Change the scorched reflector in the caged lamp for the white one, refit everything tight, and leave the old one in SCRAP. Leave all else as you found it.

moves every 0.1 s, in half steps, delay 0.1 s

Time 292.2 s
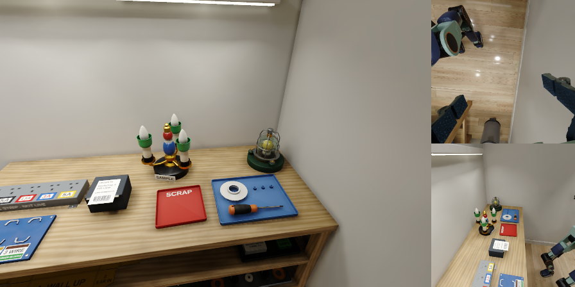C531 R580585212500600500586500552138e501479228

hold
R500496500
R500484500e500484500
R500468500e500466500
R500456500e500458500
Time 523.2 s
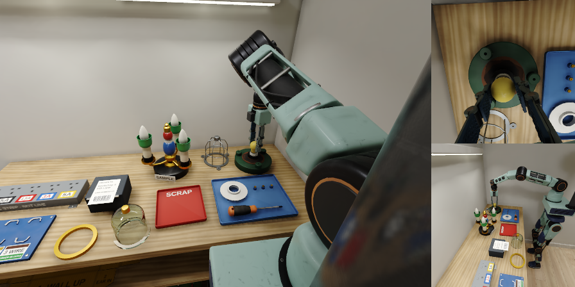C531 R546619451500600500558500418043e523515373

R500498500500386500500e516488501
R500498500500386500500
R500498500500386500500
R500498500500388500500
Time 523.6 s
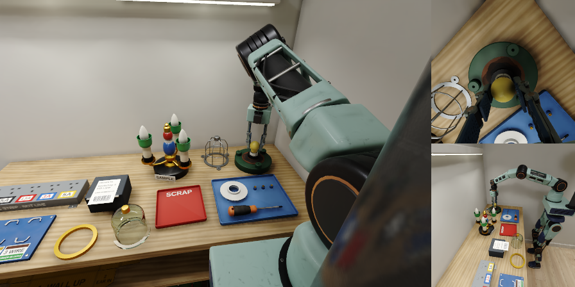C531 R546619451500600500600500491043e527512373

R500498500500386500500e516492501
R500498500500386500500
R500498500499386498500
R500498500500388500500
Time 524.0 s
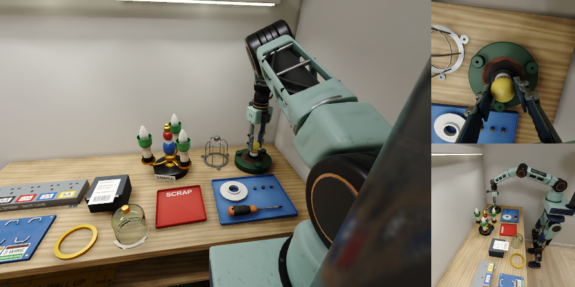C531 R546619451500600500579500562043e530511373

R500498500500386500500
R500498500500388500500
R500498500500388500500
R502498499500388500500e519492498
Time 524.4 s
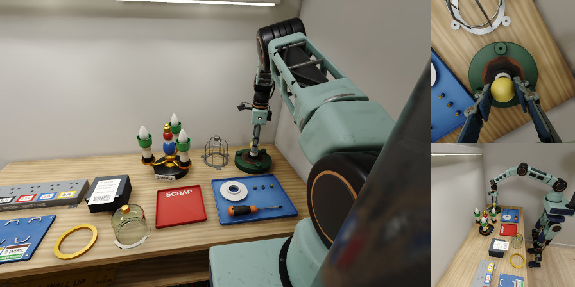C531 R546619451500600500494500600043e537509373

R502498499500386500500
R502498499500386500500
R502498499500396500500
R502498499500436500500
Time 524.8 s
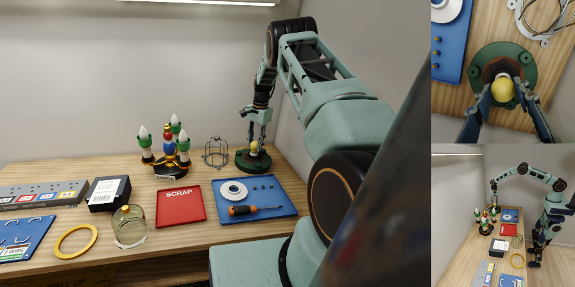C531 R546619451500600500421500562043e542507373

R502498499500476500500
hold
hold
R503498501500502500512
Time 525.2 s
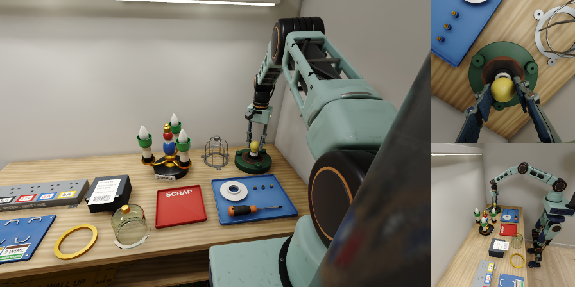C531 R546619451500600500411500545043e543507373

hold
R500500500500500500500
R497502499
R497502499500508500500
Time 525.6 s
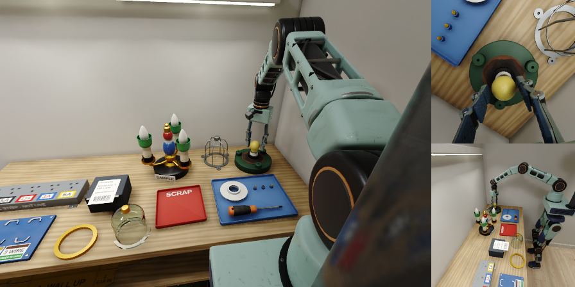C531 R547618451500600500411500545055e543507373

R497500499500548500500
R497500499500590500500
R496500500500610500500e470506501
R498500501500612500500
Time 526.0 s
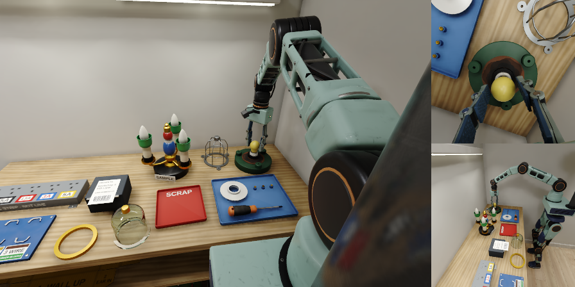C531 R546618451500600500440500580055e539508373

R498500501501614502500
R500500500501612502500
R502502499498614501500e474512501
R500502500498614501500
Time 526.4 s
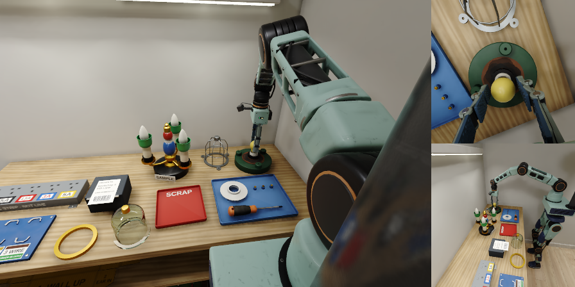C531 R546618451500600501511499599055e535508373

R499500503500612500500
R501500502500614500500
R502500499500614500500
R500500500500614500500e476512500
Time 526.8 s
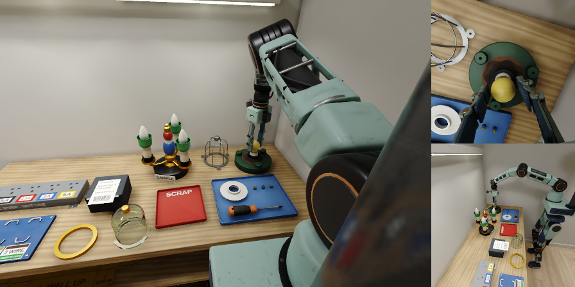C531 R546619451500600500582500557055e530511373

R500500500500612500500
R500500500500612500500
R502500499500612500500
R502500499500614500500
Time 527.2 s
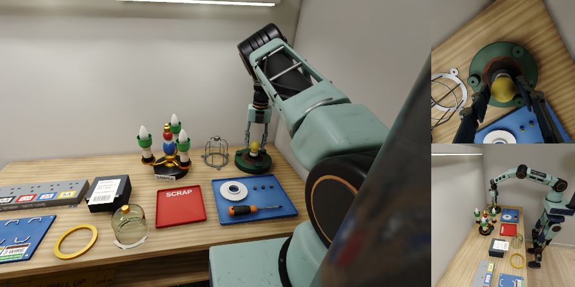C531 R546619451500600500597500475055e526513373

R500500500500612500500e480516500
R500500500500612500500
R500500500501614502500
R500500500501612502500
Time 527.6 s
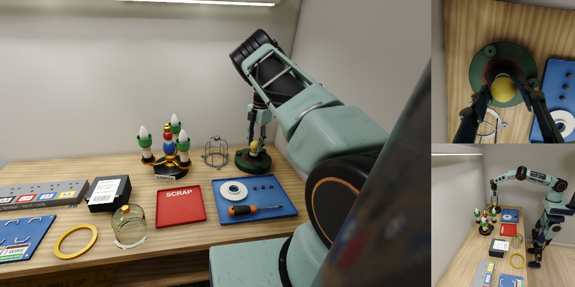C531 R546618451500600500544500410055e522516373

R502502499500614500500
R500502500500612500500e482518499
R499500498500612500500
R499500498500614500500
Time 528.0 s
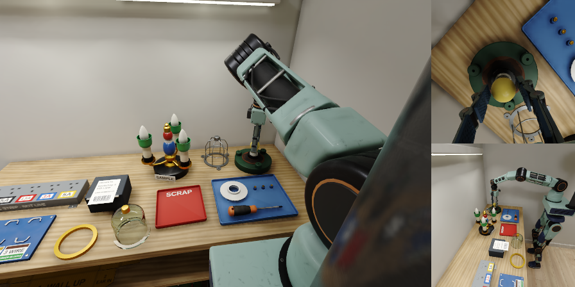C531 R546619451500600500451500413055e518520373

R500500500500614500500
R498500501500604500484
R498500501500566500500
hold
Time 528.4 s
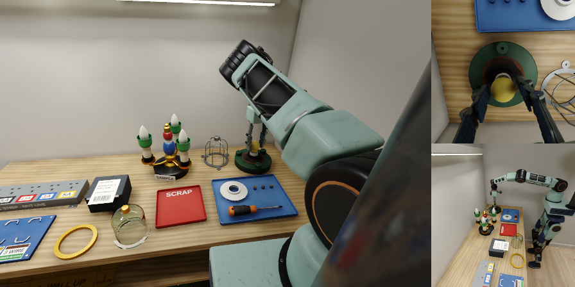C531 R546618451500600500405500467055e516521372

R502500499
R499500498500492500500
R499500498500452500500e502500504
R500500500500410500500
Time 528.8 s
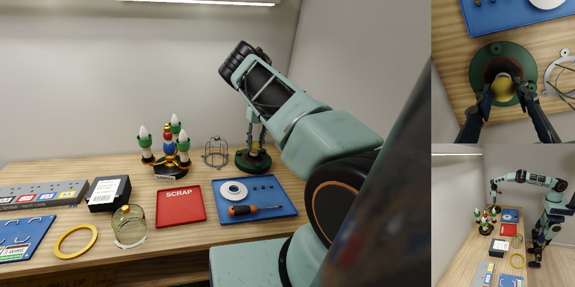C531 R546618451500600501403500475041e516521372

R500500500500390500500
R502500499500386500500
R502500499500384500500e509490500
R502500499500386500500
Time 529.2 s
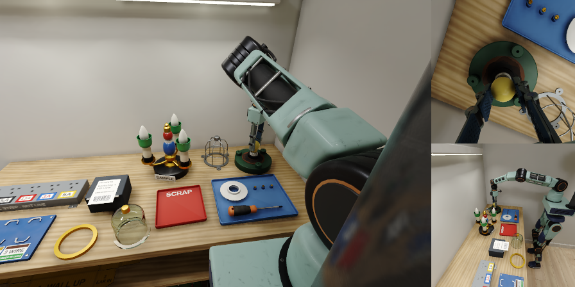C531 R546618451500600500447500415041e518519373

R500500500499386498500
R500500500499386498500
R500500500500388500500
R500500500500388500500
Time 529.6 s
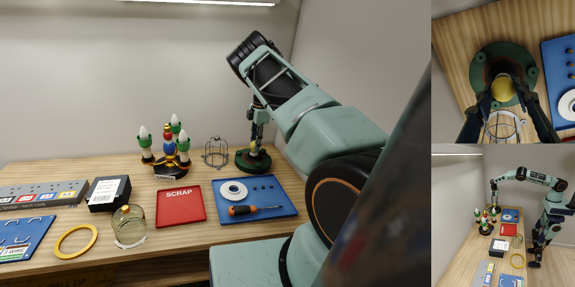C531 R546618451500600500540500408041e522515373

R501500502500388500500e513492500
R501500502500386500500
R501500502500388500500
R501500502500388500500
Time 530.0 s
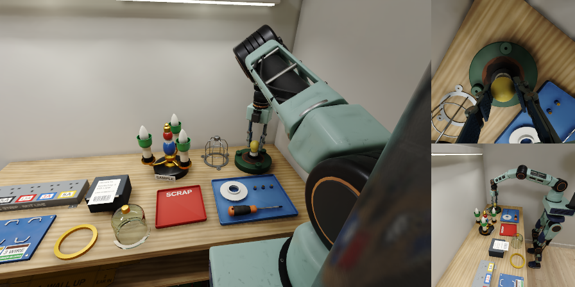C531 R546618451500600500592500460041e524514373

R498500501500386500500
R498500501500388500500
R498500501500388500500e515492500
R498500501500386500500
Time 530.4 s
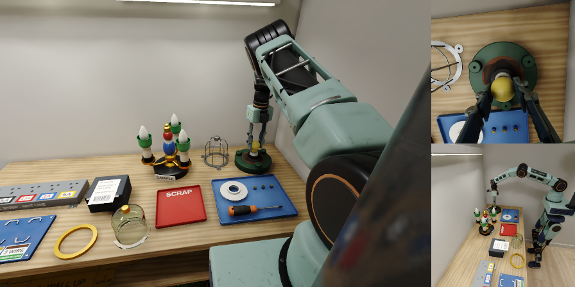C531 R546618451500600500585500552041e530510373

R498500501500386500500
R498500501502386499500
R498500501502386499500
R498500501500386500500
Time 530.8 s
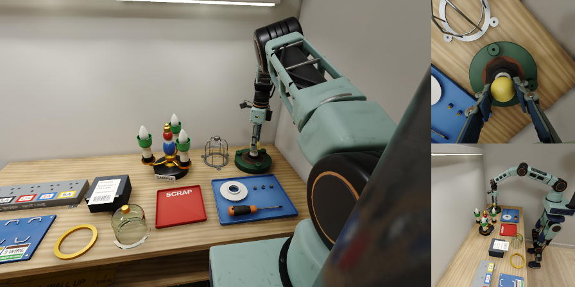C531 R546618451500600500526500596041e534509373

R497500499500386500500e517494499
R497500499500388500500
R497500499500388500500
R499498498500396500500
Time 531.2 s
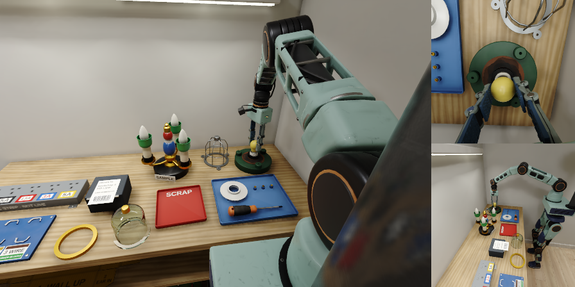C531 R546618451500600500444500583041e538508373

R499500498500432500500
hold
hold
hold
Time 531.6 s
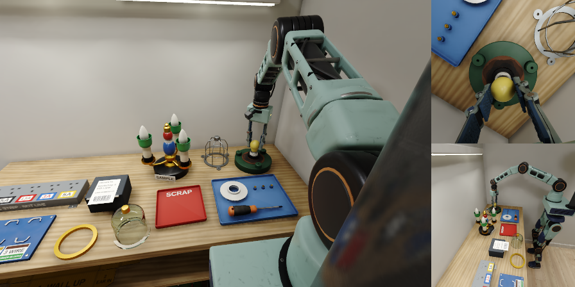C531 R546618451500600501411500545041e542507373

R497500499498500501513
hold
hold
hold
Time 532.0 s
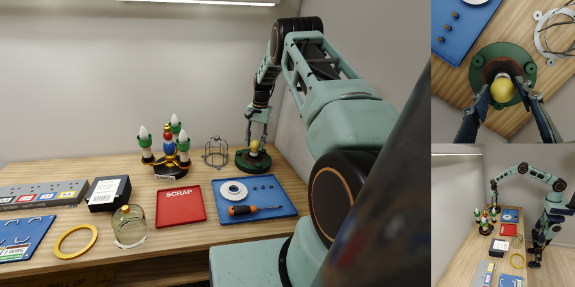C531 R546618451500600500411500545055e542507373

R502500499500526500500
R502500499500572500500
R500500500500604500500
R501500502500614500500e471506500
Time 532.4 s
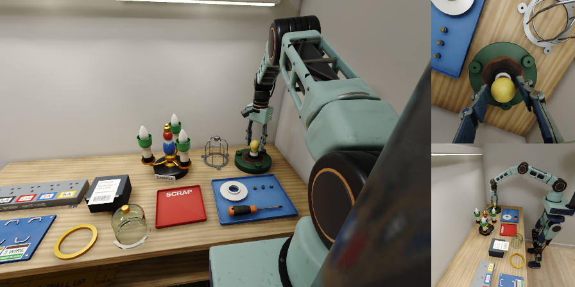C531 R546618451500600500440500580055e540507373

R501500502500614500500
R498500501500612500500
R500500500500614500500
R500500500500612500500
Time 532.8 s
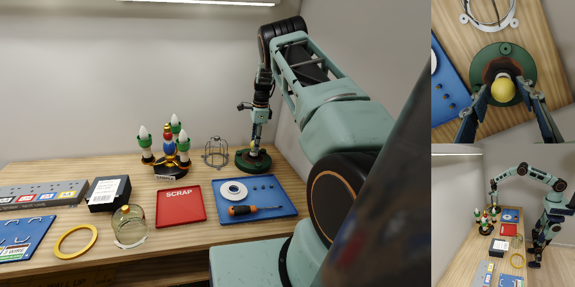C531 R546618451500600500511500599055e535508373

R501500502500612500500e476510500
R501500502500614500500
R500500500500612500500
R502502499500612500500
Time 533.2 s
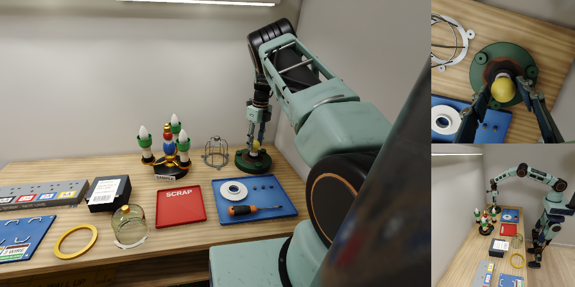C531 R546618451500600500582500557055e530510373

R502500499500614500500e476514500
R500500500500614500500
R500500500500612500500
R502500499500612500500
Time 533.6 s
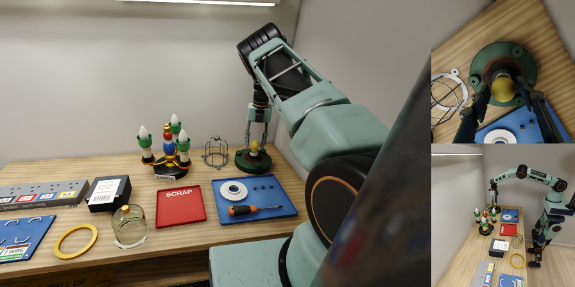C531 R546618451500600500593500464055e525513373

R502500499500612500500
R500502500500614500500e482514499
R500502500500614500500
R500500500501614502500
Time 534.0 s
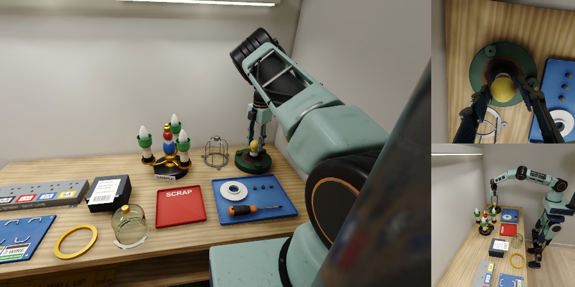C531 R547618451500600500544500410055e522515373

R500500500501614502500e484514499
R501500497500614500500
R499500498500614500500
R500500500500614500500
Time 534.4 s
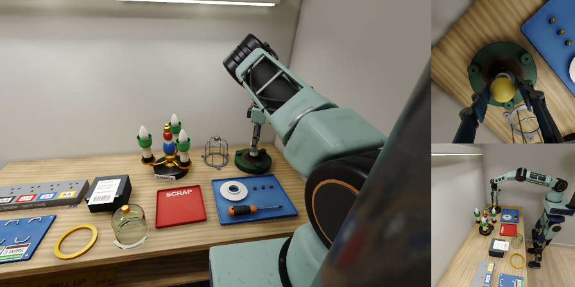C531 R546618451500600500461500408055e519518373

R500502500500614500500
R498502501500612500500e484518499
R500498500500588500485
R500500500500542500500
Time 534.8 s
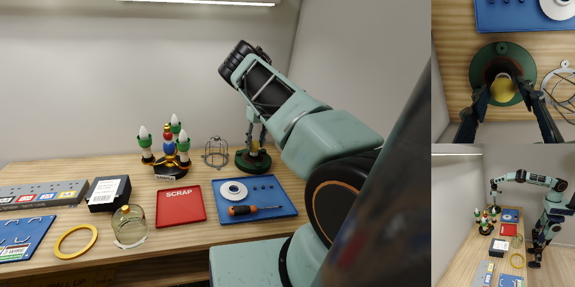C531 R546618451500600500406500467055e516521372

hold
hold
hold
R500500500
R500500500500474500496
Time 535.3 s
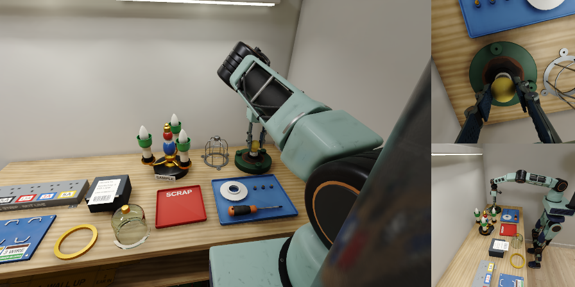C531 R546618451500600500403500477043e516522372

R500500500500430500500
R500500500500398500500
R500500500500388500500e509490500
R500500500500386500500
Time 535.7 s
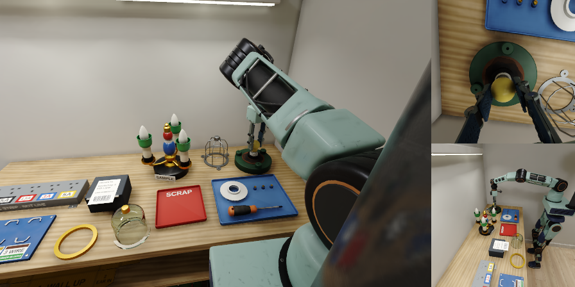C531 R547618451500600500422500437042e517520372

R500500500500386500500
R500500500500388500500
R500500500500388500500
R500500500500388500500e510488498
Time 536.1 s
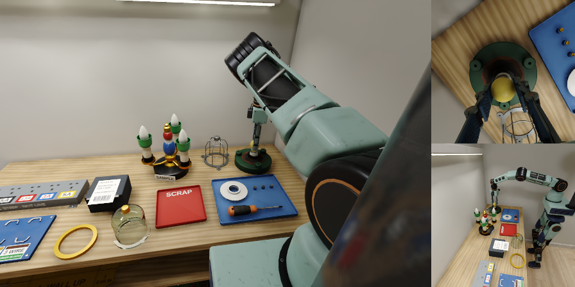C531 R547617451500600500508500400042e521516373

R500500500500386500500
R500500500500386500500
R500500500500386500500
R500500500500386500500
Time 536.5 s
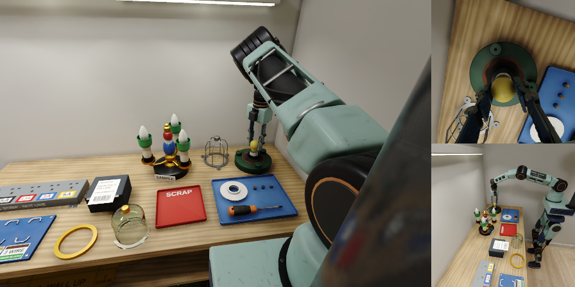C531 R546617451500600500581500442042e524513373

R500500500500388500500e513492500
R500500500500388500500
R498500501499388498500
R500500500500386500500
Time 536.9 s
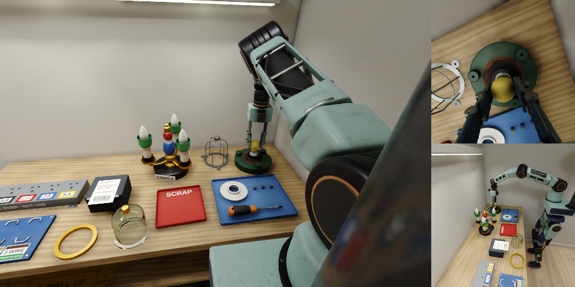C531 R546617451500600500599500512042e527512373

R500500500500386500500
R500500500500388500500
R500500500500388500500
R500500500502386499500e514488498
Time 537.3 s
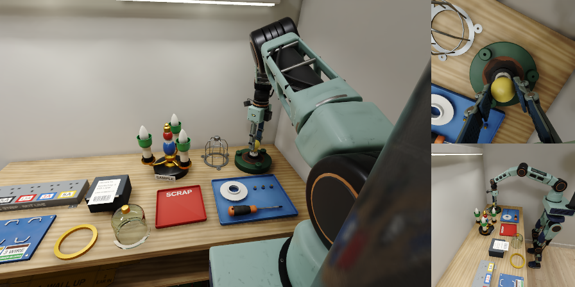C531 R546617451500600500547500588042e533509373

R500500500500386500500
R500500500500386500500
R499500498500386500500
R499498498500388500500
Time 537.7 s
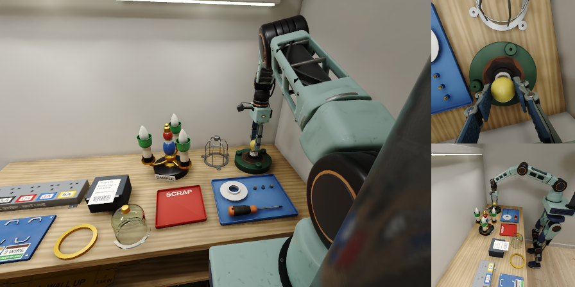C531 R546617451500600500473500596042e536508373

R500498500500386500500
R500496500500412500500
R500492500500460500500
R498492501
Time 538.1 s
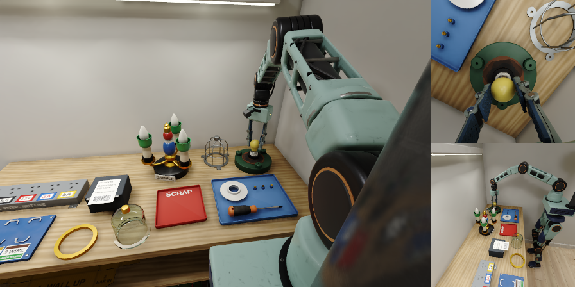C531 R546617451500600500412500547042e542506372

R500496500
R500500500500500500500
hold
hold
R500488500e494492496
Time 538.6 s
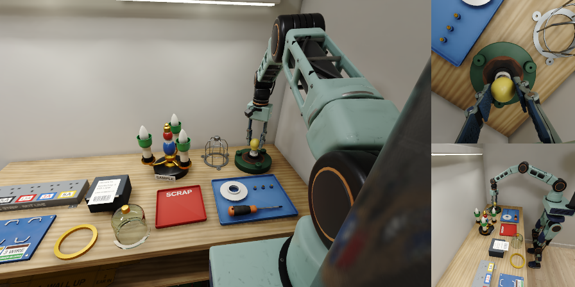C531 R546616451500600500411500545042e542506372

R500474500e493486494
R497466497500504500500e494480492
R496468495500512500500e493478490
R488480492500530500500
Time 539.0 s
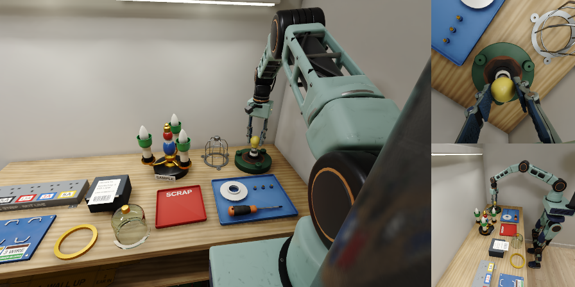C531 R546611450500600500411500546042e541503371

R478496486498548501500
R469504481500564500500
R466504478500576500500
R462504475500582500500
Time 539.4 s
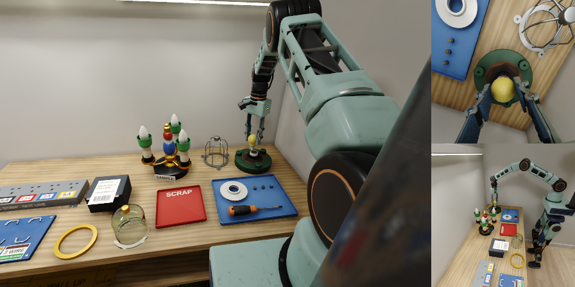C531 R541609448500600500432500573042e537499369

R462504475500582500500e452486487
R462506475500582500500e452490487
R463508477498582501500e457494487
R465512476498580501500e455498488
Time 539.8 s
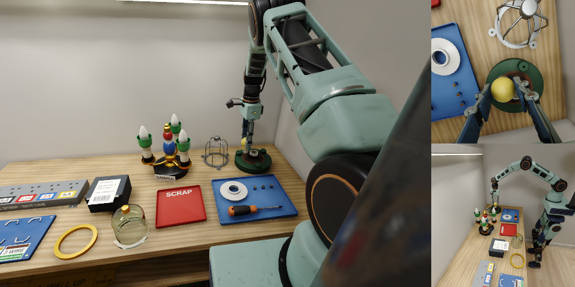C531 R532610442500600500496500600042e525495366

R464516475500582500500
R462518475500584500500
R463518477500582500500
R462522475498582501500
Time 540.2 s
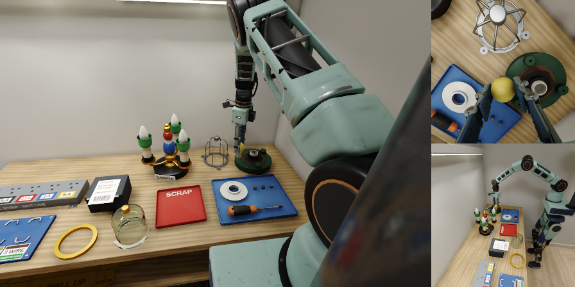C531 R525613437500600500548500588042e517495363

R463522477500580500500
R466520478500576500500e454510486
R469522479500570500500e457514487
R477532484500552500500e469520494
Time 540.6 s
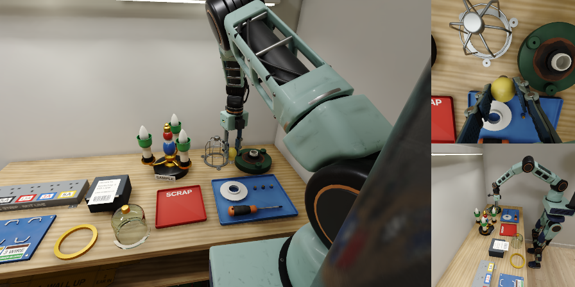C531 R517618431500600500592500538042e505498360

R487540491500530500500
R496542495501514502500
R497536499501504502500
R500526500
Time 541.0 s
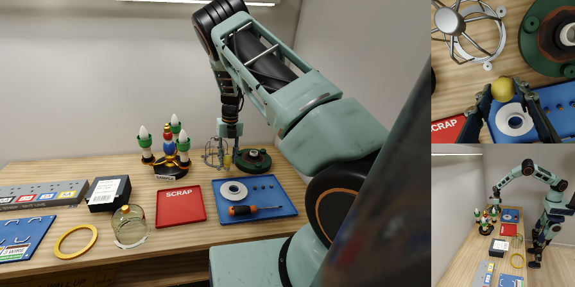C531 R514627429500600500598500518042e503503361

R500516500
R500508500500500500500
hold
hold
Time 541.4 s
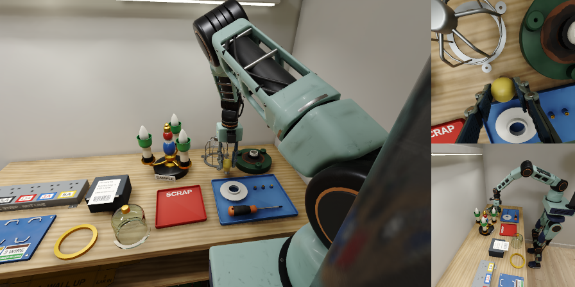C531 R514630429500600500598500518042e503504362

R500502500500500500519
hold
hold
hold
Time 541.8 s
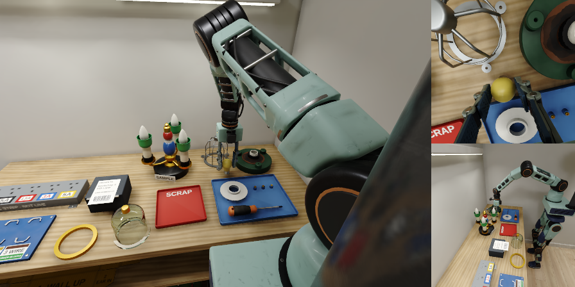C531 R514630429500600500598500518053e503504362

hold
hold
R500492500
R500482500
R500462500500500500508
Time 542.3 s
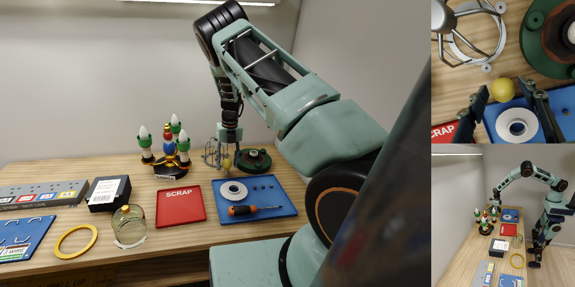C531 R514630429500600500598500518062e503504362

R500440500500502500500
R503438501500508500500
R505452502500518500500
R510474507498532501500e491500495
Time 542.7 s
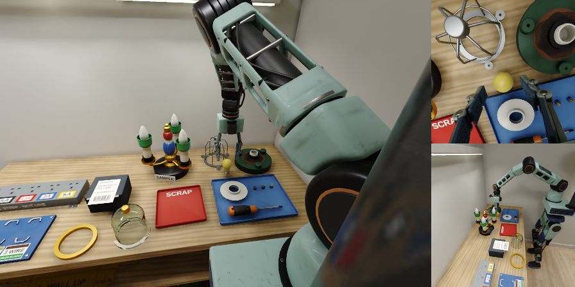C531 R514619429500600501599500516070e504497358

R517490512498550501500e490514502
R525500517499564498500
R529502520500572500500
R529500520500576500500
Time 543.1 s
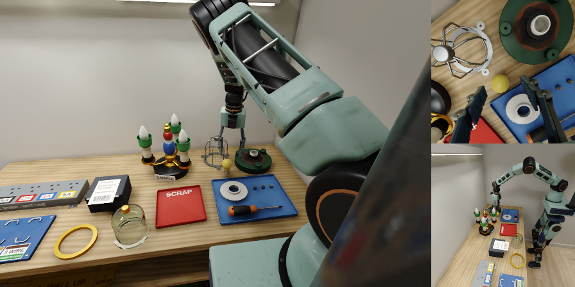C531 R519615432500600500596500473070e502500359

R531500521500578500500
R531500521500580500500
R531500519500578500500
R531500519500578500500e501528513
